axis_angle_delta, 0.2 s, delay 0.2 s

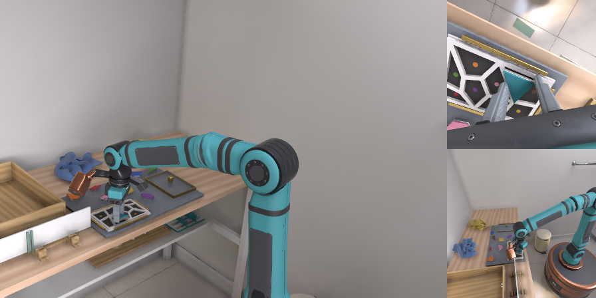R 610 241 47, 1 0 -100, -82 58 0, 40. Base. Camera -672 705 916, 76 -51 -40, -51 -85 11

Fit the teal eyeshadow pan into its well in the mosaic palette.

position: 0.1 0.0 -1.2; gripper: 3.9
base: 0.0 0.0 0.0
